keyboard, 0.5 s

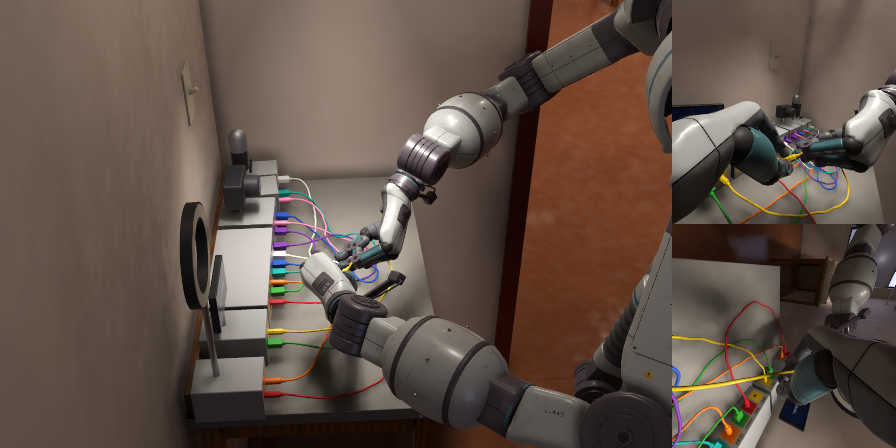R -16 943 1238, -85 52 -4, 15 16 -98, 0, tips 20 49 153, 24 68 156, 9 54 91. L -30 947 1185, 18 65 74, 76 38 -53, 0, tips 21 -45 153, 24 -71 155, 9 -55 79. Base. Camera 1084, -2 57 82, 100 4 0

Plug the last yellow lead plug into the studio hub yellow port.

R> d19 r13 w6 z10 thumb 0 -11 0 index -1 16 -2 middle 0 0 3 L> a1
